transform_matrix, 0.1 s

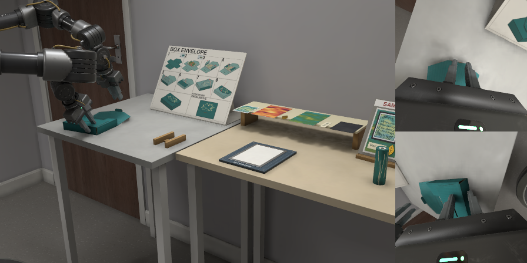R 510 29 35, 44 33 -84, -67 -50 -55, 30. L 669 207 88, 35 22 -91, 59 -81 4, 19. Base. Camera 220 -1683 576, 37 87 -33, 91 -41 -3
right matrix: 0.597 -0.672 0.438 0.510 -0.802 -0.499 0.328 0.029 -0.002 -0.547 -0.837 0.035; gripper: 0.030
left matrix: 0.724 0.591 0.355 0.669 0.551 -0.805 0.219 0.207 0.415 0.037 -0.909 0.088; gripper: 0.019
base: 0.000 0.000 0.000

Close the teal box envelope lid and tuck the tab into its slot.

right matrix: 0.597 -0.674 0.435 0.510 -0.802 -0.500 0.326 0.029 -0.002 -0.544 -0.839 0.034
left matrix: 0.774 0.588 0.236 0.682 0.585 -0.806 0.090 0.212 0.244 0.068 -0.967 0.073; gripper: 0.001
